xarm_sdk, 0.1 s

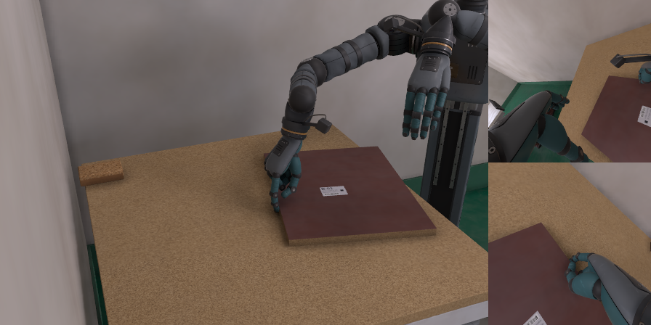R 560 -284 32, -22 27 -94, 76 -56 -33, 0, tips 33 78 95, 29 108 122, 6 41 64, -10 38 59, -22 37 55. L 512 -43 238, 0 0 -100, -100 0 0, 96, tips 15 12 123, 21 -106 124, 4 -106 125, -13 -107 122, -28 -104 102. Camera 1586 100 696, -79 -40 -47, -44 90 -2
right.set_servo_cartesian([559.6, -283.7, 31.5, -160.4, -4.7, 51.9])
right.set_gripper_position(0)
right.move_thumb(32.8, 77.8, 94.6)
right.move_index(28.8, 107.5, 121.8)
right.move_middle(5.7, 40.6, 63.7)
right.move_ring(-9.6, 37.8, 59.0)
right.move_little(-21.9, 37.1, 54.7)
left.set_servo_cartesian([512.1, -42.7, 238.2, 179.9, 0.1, -90.0])
left.set_gripper_position(850)
left.move_thumb(15.0, 12.0, 123.1)
left.move_index(21.1, -105.6, 124.2)
left.move_middle(4.0, -106.2, 125.3)
left.move_ring(-12.6, -106.9, 121.5)
left.move_little(-28.2, -104.4, 102.2)

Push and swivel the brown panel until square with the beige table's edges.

right.set_servo_cartesian([563.6, -288.9, 34.8, -160.1, -4.9, 52.6])
right.move_thumb(32.7, 78.4, 94.6)
right.move_index(29.7, 100.2, 123.7)
right.move_middle(5.7, 40.6, 63.6)
right.move_ring(-9.6, 37.7, 59.1)
right.move_little(-21.7, 37.5, 54.9)
left.set_servo_cartesian([511.8, -42.0, 238.3, 179.9, 0.1, -90.0])
